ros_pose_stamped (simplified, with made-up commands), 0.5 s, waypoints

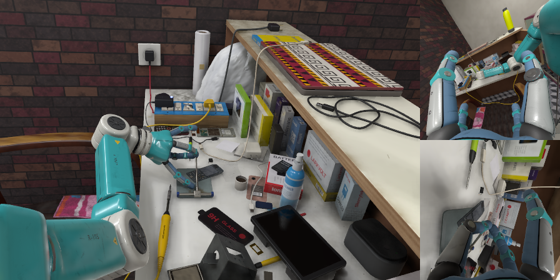R 578 -533 60, 19 -89 -40, -55 -44 71, 0, tips 0 -4 121, 75 0 122, 0 6 122, -81 0 119. L 337 63 327, 8 -99 -7, -95 -10 31, 126, tips 0 73 123, 73 0 123, 0 -73 123, -73 0 123. Camera -131 -443 528, 85 -16 -51, -14 -99 7
right_pose: {position: {x: 0.5779, y: -0.5328, z: 0.0602}, orientation: {x: 0.814, y: -0.197, z: 0.238, w: 0.491}}
right_gripper: {position: 0.0000}
right_thumb: {thumb_x: 0.0000, thumb_y: -0.0044, thumb_z: 0.1207}
right_index: {index_x: 0.0754, index_y: 0.0000, index_z: 0.1216}
right_middle: {middle_x: 0.0000, middle_y: 0.0057, middle_z: 0.1222}
right_ring: {ring_x: -0.0809, ring_y: 0.0000, ring_z: 0.1189}
left_pose: {position: {x: 0.3366, y: 0.0629, z: 0.3268}, orientation: {x: 0.608, y: -0.405, z: 0.424, w: 0.535}}
left_gripper: {position: 0.1261}
left_thumb: {thumb_x: 0.0000, thumb_y: 0.0727, thumb_z: 0.1231}
left_index: {index_x: 0.0728, index_y: 0.0000, index_z: 0.1231}
left_middle: {middle_x: 0.0000, middle_y: -0.0728, middle_z: 0.1231}
left_ring: {ring_x: -0.0728, ring_y: 0.0000, ring_z: 0.1231}

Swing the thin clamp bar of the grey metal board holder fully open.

right_pose: {position: {x: 0.5750, y: -0.5369, z: 0.0574}, orientation: {x: 0.793, y: -0.208, z: 0.295, w: 0.491}}
right_thumb: {thumb_x: 0.0000, thumb_y: 0.0179, thumb_z: 0.1021}
right_index: {index_x: 0.0755, index_y: 0.0000, index_z: 0.1216}
right_middle: {middle_x: 0.0000, middle_y: -0.0274, middle_z: 0.0892}
right_ring: {ring_x: -0.0757, ring_y: 0.0000, ring_z: 0.1215}
left_pose: {position: {x: 0.3386, y: 0.0610, z: 0.3260}, orientation: {x: 0.609, y: -0.405, z: 0.423, w: 0.535}}
